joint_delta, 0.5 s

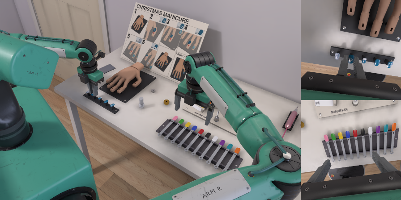R joints 97 20 -89 93 97 -92 57, 578 -16 141, 0 1 -100, 28 -96 -1, 110. L joints 78 85 -83 129 87 -87 58, 406 411 45, -1 0 -100, 26 -96 0, 15. Torso joints 475. Base. Camera 63 -448 793, 45 59 -67, 79 -61 0

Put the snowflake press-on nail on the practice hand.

R500500500499500500499500 L534432545442541432508498 B500500500
